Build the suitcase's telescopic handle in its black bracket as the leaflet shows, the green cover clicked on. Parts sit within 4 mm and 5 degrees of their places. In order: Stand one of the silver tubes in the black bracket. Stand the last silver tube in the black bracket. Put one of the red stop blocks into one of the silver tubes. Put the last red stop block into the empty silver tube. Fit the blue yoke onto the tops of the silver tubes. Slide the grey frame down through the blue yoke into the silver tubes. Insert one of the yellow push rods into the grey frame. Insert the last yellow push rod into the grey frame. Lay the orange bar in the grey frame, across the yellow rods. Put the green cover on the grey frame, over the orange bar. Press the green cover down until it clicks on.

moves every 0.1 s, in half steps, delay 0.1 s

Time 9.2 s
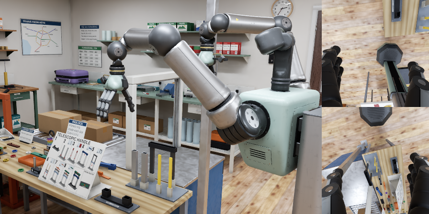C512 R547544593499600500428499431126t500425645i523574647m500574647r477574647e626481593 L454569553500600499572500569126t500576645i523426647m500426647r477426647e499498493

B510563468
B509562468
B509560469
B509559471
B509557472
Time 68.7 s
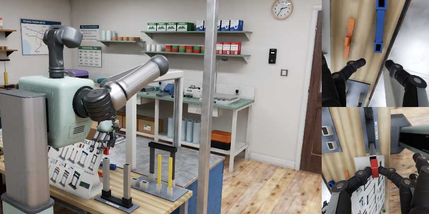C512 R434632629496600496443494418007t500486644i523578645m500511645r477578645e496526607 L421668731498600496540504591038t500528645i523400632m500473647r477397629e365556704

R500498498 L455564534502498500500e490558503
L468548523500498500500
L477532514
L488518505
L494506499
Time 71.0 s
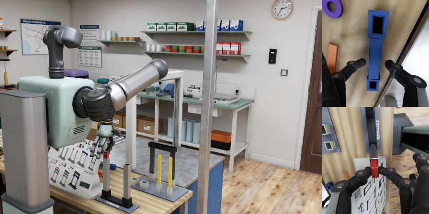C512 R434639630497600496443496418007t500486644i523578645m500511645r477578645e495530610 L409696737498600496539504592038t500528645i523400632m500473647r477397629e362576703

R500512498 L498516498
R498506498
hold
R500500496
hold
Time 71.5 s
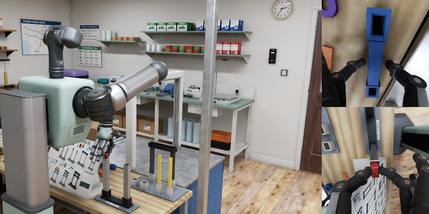C512 R433642630497600497443496418007t500486644i523578645m500511645r477578645e495533611 L409699737498600497539504592038t500528645i523400632m500473647r477397629e363580702

hold
Rt500513495m500477488 L498498496t500498500i500497497m500503500
R500500498t500505499m500492497 L499498494t500494500m500506500
Rt500499500m500500501 Lt500495500
Rm500501500 Lt500495500i500497497m500506500
R500490496 Lt500495500m500506500
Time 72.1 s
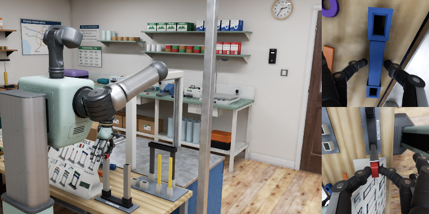C512 R434642630497600497443496418010t500485645i523578645m500512646r477578645e495533611 L409699737498600497539504592030t500525645i523401632m500478647r477397629e362580702

R502480496t500500499m500500499 Lt500495500
R517476493t500497499m500502499e514480477 Lt500495498i500497497m500508497r500501501
R535480489t500494500i500508496m500507500r500508496e527480462 L500496496t500482493i500499499m500527487r500505504
R560482483t500492500i500516491m500508500r500514492 L500488496t500471485i500502502m500542473r500506505
R580482479502500500500t500495501i500517490m500506501r500516491 L500478498i500505504r500506505
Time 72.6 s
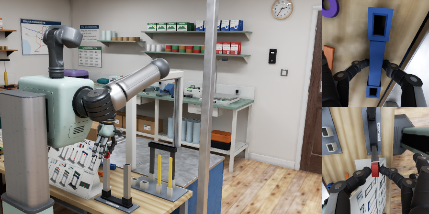C512 R437638629497600497443496418016t500482644i523579644m500515646r477579645e498529607 L408699737498600497539504592020t500521645i523402633m500483646r477398630e362580702

R592482476502500498500t500498501i500515490r500513491 L500470498t500472486i500506504r500506505
R597484474i500511492r500512491 L500464496i500506504m500541475r500506505
R597484472502500498500i500507494r500508493e549496402 L498458498t500472486i500505504m500542474r500507505
R597484474i500504496r500506495e538496403 L498454500i500507504r500507504
R596484476502502496500 L498452498r500507504
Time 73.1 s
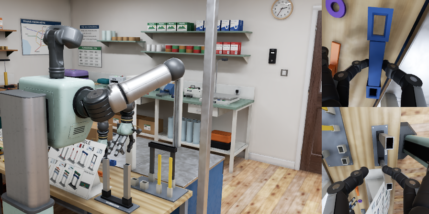C512 R462633623498600498443497418026t500477645i523601631m500521647r477599632e513528582 L409692737498600497539503592018t500519644i523409639m500484646r477407637e359575704

R594484476i500504496 L500450496i500504502r500507504
R590484476502500496500i500504496r500501499 L505448486i500504502m500541474r500507504
R582484479i500504496 L512444473i500505502r500507504
R564488483 L520434458500502500500
R543490488 L529426446500504500500i500504502r500504502
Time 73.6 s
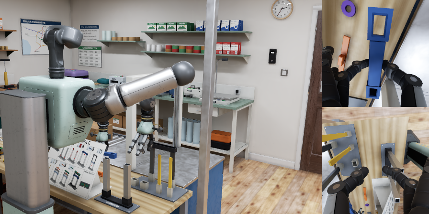C512 R487629617499600500443500418026t500477645i523599633m500521647r477602629e520530557 L410678734498600497539503592018t500519644i523417643m500484646r477418643e355567706

R521494492e499496488 L535424441500504500500
Ri500504496 L539424437498504500500
L540428433498504502500
L542430431500506500500e529460492
Ri500506494 L544436429500506500500e537454489
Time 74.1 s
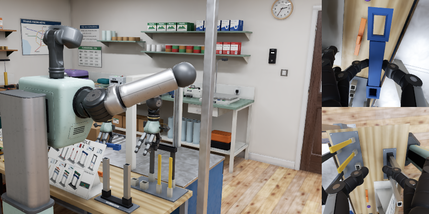C512 R493628615500600500443500418026t500477645i523598633m500521647r477603629e521531552 L420658718498600497542503591018t500519644i523421645m500484646r477421645e355556705

L544438426e541448485
L545440424500504500500e544454484
Ri500504496 L541444423500506500500e546448478
L541444419498506500500e548454476
L539448417498506500500e548460474
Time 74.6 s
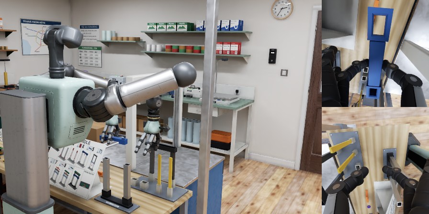C512 R493628615500600500443500418026t500477645i523599632m500521647r477603629e521530553 L433642699499600498547503588018t500519644i523421645m500484646r477422645e365542701

L537454415498506500500e551456468
L536456411500506500500e549456466
Ri500504496 L530460410500504500500
L526462406500504500500
L520468401498506500500
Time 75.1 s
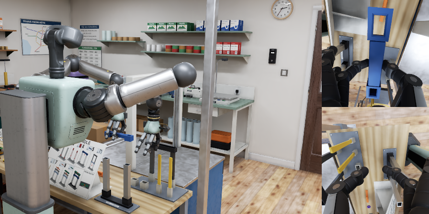C512 R493628615500600500443500418026t500477645i523598633m500521647r477603629e521530553 L444629675498600498551503586018t500519644i523421645m500484646r477422645e377531694

L512476401498506500500e541474465
Ri500504496 L503484398500504500500e542468459
L493492397500504500500e539480465
L482506400498504500500e534498475
L472518405498504500500e536512479
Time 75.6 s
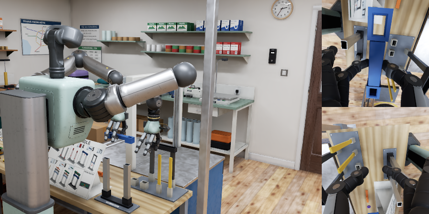C512 R493628615500600500443500418026t500477645i523598633m500521647r477603629e521530553 L447624648498600498555503584018t500519644i523421645m500484646r477422645e388524684

Ri500504496 L467532419500504500500
L468542433500504500500
L480544454
L494536475498502500500
Ri500504496 L501520490
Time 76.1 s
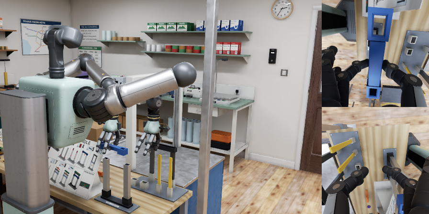C512 R493628615500600500443500418026t500477645i523598633m500521647r477603629e521530553 L440633628498600498557503582018t500519644i523421645m500484646r477422645e398530680

hold
hold
hold
Ri500504496 L496498500
hold
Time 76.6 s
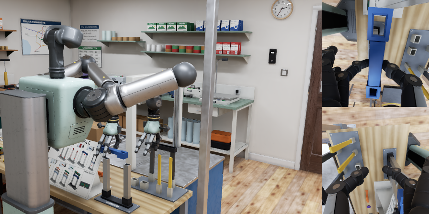C512 R493628615500600500443500418026t500477645i523597634m500521647r477603629e521530553 L441636626498600497558504582018t500519644i523421645m500484646r477422645e399532679

R496498502 L494500501
L494500503
Ri500504497
L496498500
hold
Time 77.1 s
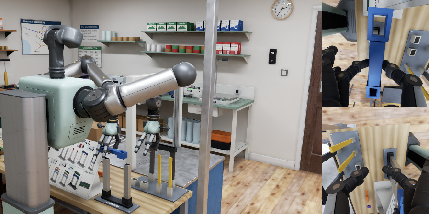C512 R493628616500600500443500418026t500477645i523598633m500521647r477603629e521530553 L440636627498600497558504581018t500519644i523421645m500484646r477422645e399532680

Ri500504496
B493499501
Ri500504497 B479497501
B467495502
B464494502
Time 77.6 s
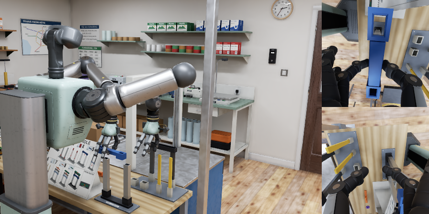C512 R491629612499600499443499418026t500477645i523600631m500521647r477603629e519530550 L438636623497600496558505582018t500519644i523421645m500484646r477422645e397532677

Ri500501499 B472496501
hold
hold
hold
hold
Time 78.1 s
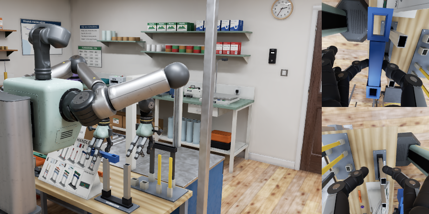C512 R486628602500600500443500418026t500477645i523602629m500521647r477603629e514530541 L433636613498600497557503582018t500519644i523421645m500484646r477422645e391532666

hold
hold
hold
hold
hold
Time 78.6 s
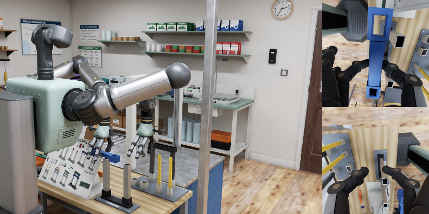C512 R486628602500600500443500418026t500477645i523602629m500521647r477603629e514530540 L433635613498600497558503582018t500519644i523421645m500484646r477422645e391532667

hold
Rt500499500
Rt500491503i500496504m500509503r500495504
Rt500473505i500486510m500526504r500486510
Rt500459503i500477515m500538503r500477515
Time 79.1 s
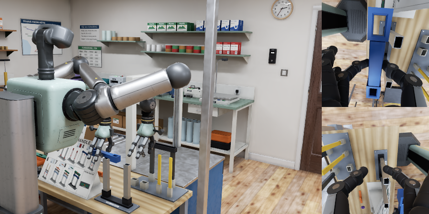C512 R486628603500600500443500418034t500474646i523601631m500526648r477600631e514530541 L433636614498600497557504582018t500519644i523421645m500484646r477422645e391532667

Rt500456498i500476514m500539499r500476514
Rt500468495m500531495
Rt500480495
Rm500509497
L496498498
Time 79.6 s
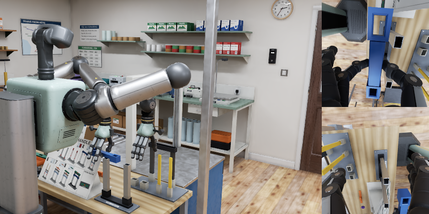C512 R486628603500600500443500418126t500428646i523575646m500572647r477575646e514530541 L433636614498600497557504582018t500519644i523421645m500484646r477422645e391532667

R498498502t500500499i500497500m500498500r500497500
R506498523t500505500i500494500m500493500r500494500
R516498546t500508500i500491500m500490500r500491500
R526498566t500510500i500490500m500490500r500490500
R531500579t500510500i500489500m500490500r500490500
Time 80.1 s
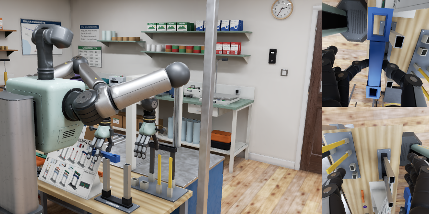C512 R489628609500600500443500418116t500431646i523567647m500565647r477566647e514530545 L433636614498600497557504582018t500519644i523421645m500484646r477422645e391532667

R535498585500500500500t500508500i500489500m500490500r500490500e484494571
R537498587t500507500i500490500m500489500r500489500e480494575
R537498587t500506499i500490500m500489500r500489500e477498576
R535500585500500500500t500506499i500489500m500489500r500489500
R535500585t500507499i500490500m500488500r500489500
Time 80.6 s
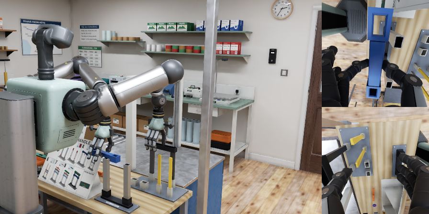C512 R500628633499600499443499418089t500442646i523551647m500550647r477551647e509529564 L433636614498600497557504582018t500519644i523421645m500484646r477422645e391532667

R537500587t500508500i500489500m500488500r500488500
R537500587t500509500i500489500m500488500r500488500
R535500585500502500500t500510500i500490500m500495500r500495500
R533500581t500510500i500495500m500495500r500495500
R530502571t500510500i500496500r500496500
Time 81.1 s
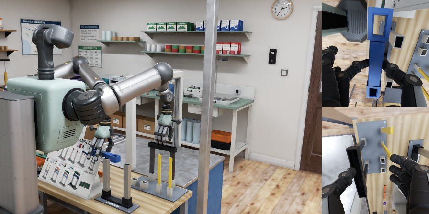C512 R511629657498600498443497418064t500453645i523536647m500535647r477537647e500533586 L433636614498600497557504582018t500519644i523421645m500484646r477422645e391532667

R521502556t500510500
R515502537t500505499i500495499m500496499r500496499
R507500517t500521495i500488497m500488497r500488497
Rt500502500i500500499m500501500r500501500
Rt500504500i500501500m500501500r500500501
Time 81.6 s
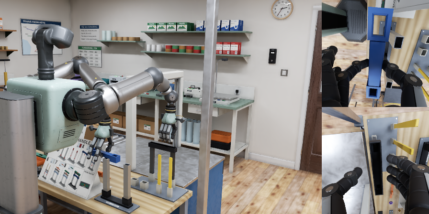C512 R516630668499600498443498418041t500469644i523528646m500527645r477528645e490539600 L433636614498600497557504582018t500519644i523421645m500484646r477422645e391532666

R498498498t500495501i500506501m500506501r500506501
Rt500497501
Rr500502500
hold
hold
R497498494
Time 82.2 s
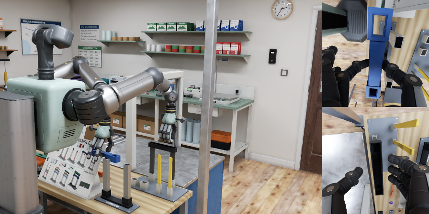C512 R516630668499600498443498418049t500466645i523533646m500532646r477533646e490539600 L433636614498600497557504582018t500519644i523421645m500484646r477422645e391532666

hold
hold
hold
R496516496t500502500i500498500m500499500r500498500 L517500508
R497534494i500499500r500499500 L539504515
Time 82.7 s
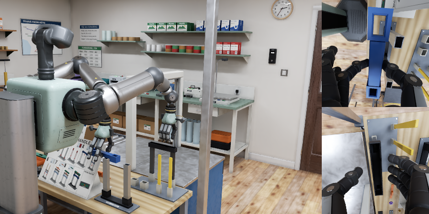C512 R516630668499600499443498418049t500465645i523533646m500532646r477533647e490539600 L433636614498600497557504582018t500519644i523421645m500484646r477422645e391532667

R499546494t500512497i500494499m500494499r500494499 L551506518498500500500
R498544496t500502500i500499500m500499500r500499500 L553508519
R496538498t500502500i500497500m500497500r500497500 L541512516
R494528497t500515496i500492499m500492499r500492499 L525516510500500498500
R494514497t500500501i500500501m500500501r500499501 L510514505
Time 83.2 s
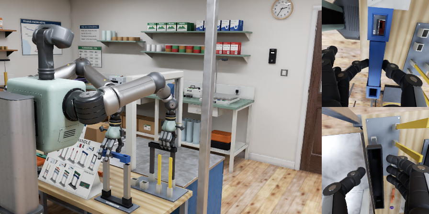C512 R516641667499600498443498418041t500471644i523529646m500530646r477530646e492545600 L446638618497600496558505582018t500519644i523421645m500484646r477422645e395535664

Rt500498501i500500501m500500501 L500514500
Rr500503501 L496514500
Ri500501500r500501500 L498516500
L498518498
L496518498
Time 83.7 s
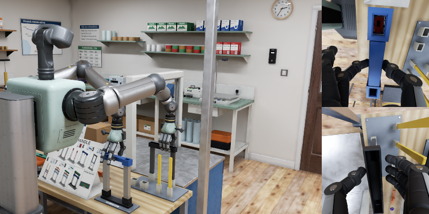C512 R516643667499600498443498418038t500472645i523528647m500528647r477528647e492546600 L447643619498600496558504582018t500519644i523421645m500484646r477422645e397538664

L496514500
L498510500
hold
L496500500
hold
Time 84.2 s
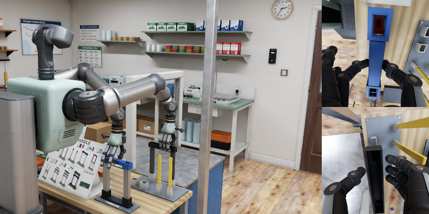C512 R516643667499600498443498418039t500471645i523528647m500528647r477528647e492546600 L447647619498600496557504582018t500519644i523421645m500484646r477422645e398540664

hold
hold
hold
L498498498
hold
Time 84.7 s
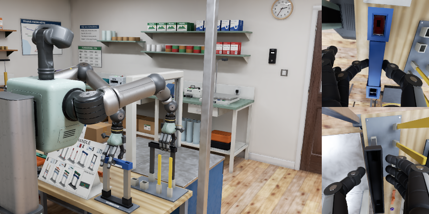C512 R516643667499600498443498418039t500471645i523528647m500528647r477528647e492546600 L447647619498600496558504582018t500519644i523421645m500484646r477422645e398540664

hold
hold
L496498498
R496496498t500504500i500497500m500496500r500496500 Lt500485494m500523490
R496494496t500505500i500493500m500493500r500492500 Lt500499500m500501500
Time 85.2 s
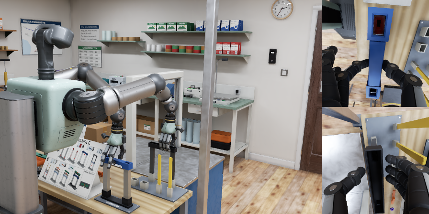C512 R516643667499600498443498418039t500471645i523528647m500528647r477528647e492546600 L447647619498600496557504582018t500519644i523421645m500484646r477422645e398540664

Rt500505500i500490500r500493500 L498500500t500501500m500499500
R494498496t500505500i500495500m500495500r500494500
Rt500505500i500495500m500495500r500495500 L498494500t500501499m500501499
R496498498t500505500i500497500m500496500 L496484500t500501500m500500499
Rt500509497i500495498m500496498r500495498 L496472500t500505500i500498499m500496500r500498499
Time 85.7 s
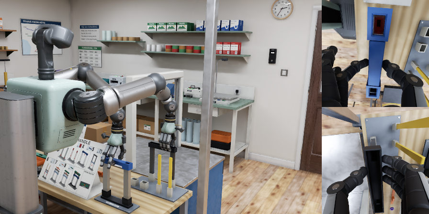C512 R515643667499600498443498418026t500477645i523520647m500520647r477520647e493546599 L447647619498600496558504582023t500521644i523421645m500481646r477422645e398540664

Rt500526488i500486495m500487495r500486495 L498462500t500508500i500488493m500492500r500487493
R496492498t500538477i500479491m500480491r500479491 L491458509i500486492r500486492e481470506
R496482498t500536479i500480492m500481492 L476460522t500504500i500486492m500496500r500486492e468470517
R496470500i500479492m500480492r500479491 L459462537t500501500i500488491r500489492e451472532
R496460500t500536479i500478491m500479492r500478491 L441464551i500490492r500490492e436474543
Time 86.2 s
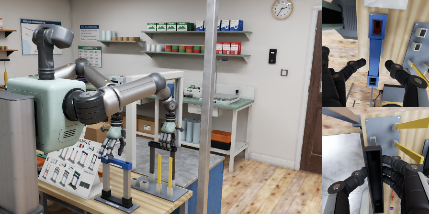C512 R516641667499600498443498418021t500480644i523519646m500519646r477519646e493545599 L446638621498600496557504582038t500529644i523408638m500474646r477409638e393534665

R496448500t500537478i500477491r500477491 L432464562502500498500i500495496r500492493e422472546
R496440498 L428466564e416476543
R488436497 L428466564502500500500i500496496e412478539
R474436496 L430468564502498500500i500496497e411480533
R458432492 L430468564502498500500i500497497e407482528
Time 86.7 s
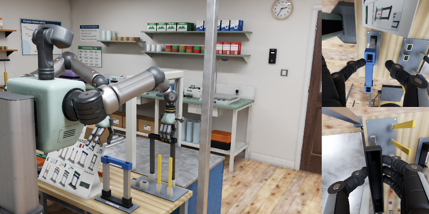C512 R515628667499600498443498418021t500480644i523519646m500519646r477519647e491537598 L428628638499600497558503582038t500529644i523400632m500474646r477398630e372526677

R447420491 L428466564502500500500e404484524
R437416489 L433466560e408486516
R429418484t500536479i500478491e479444484 L437468559502500500500
R426424476e476436478 L448474548
R424434467e482442472 L463480533502500500500
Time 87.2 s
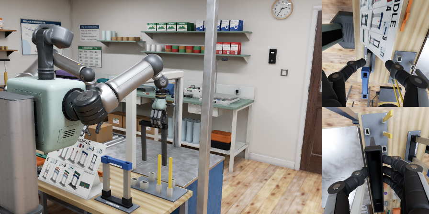C512 R500607665499600499443498418021t500480644i523519646m500519646r477519647e489523592 L410620656500600499557501582038t500529644i523397629m500474646r477398629e345522683

R422446453500500500500e491446461 L478486520
R425462437e500454452 L492494505502500500500
R432470424e513466443 L500498498
R441470415e521476438
R449466411e514468433
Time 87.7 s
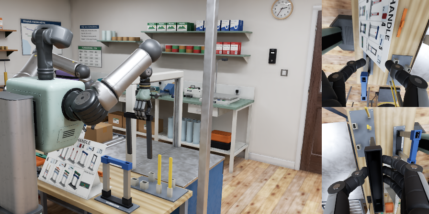C512 R479595652500600499443499418021t500480644i523519646m500519646r477519647e488508579 L404617661500600499557500582038t500529644i523397629m500474646r477398629e337521683

R456458410e502460428
R457450414e500466430
R457446416e502476432
R457454420
R454468424498500502500
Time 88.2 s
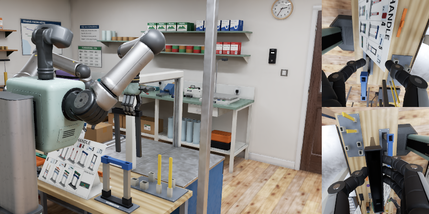C512 R467583628500600499443499418021t500480644i523519646m500519646r477519647e490499558 L405617661500600500557500582038t500529644i523397629m500474646r477398629e338521683

R459484436
R468498455t500535480
R478506474
R491504489
hold
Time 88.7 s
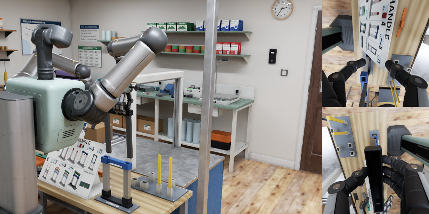C512 R457580614499600499443498418021t500480644i523519646m500519646r477519647e492499548 L405617661500600500557500582038t500529644i523397629m500474646r477398629e338521683

hold
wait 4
L500498498
hold
hold
hold
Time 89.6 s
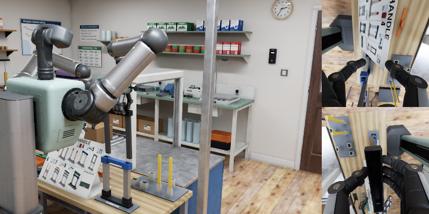C512 R457580614499600498443498418021t500480644i523519646m500519646r477519647e492499548 L405617661500600500557500582038t500529644i523397629m500474646r477398629e338521683

R494508499500500504500
R492518499499498506500
R494520497
R496516498500500502500e503504506
R498514498e501502506
